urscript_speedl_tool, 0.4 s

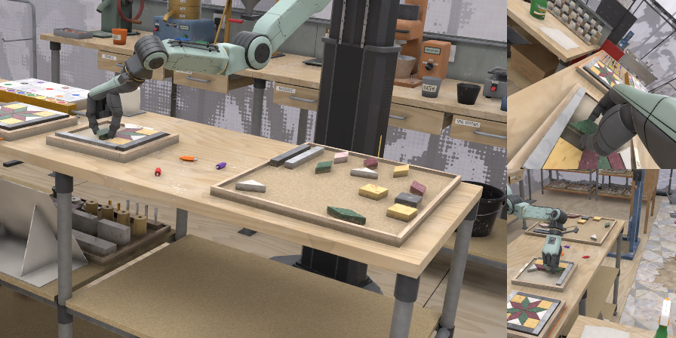R -367 487 1762, -3 100 2, -90 -4 44, 16, tips 20 32 149, 21 80 150, 8 54 76, -14 51 67. Base. Camera 535, 2 31 95, 100 -8 0

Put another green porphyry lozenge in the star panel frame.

speedl(in_tool([0.003, 0.000, 0.021, 0.00, 0.00, 0.00]), a=5)
rq_move(253)
set_thumb([0.000, 0.000, 0.000])
set_index([0.000, 0.000, 0.000])
set_middle([0.000, 0.000, 0.000])
set_ring([0.000, 0.000, 0.000])
set_base([0.000, 0.000, 0.000])
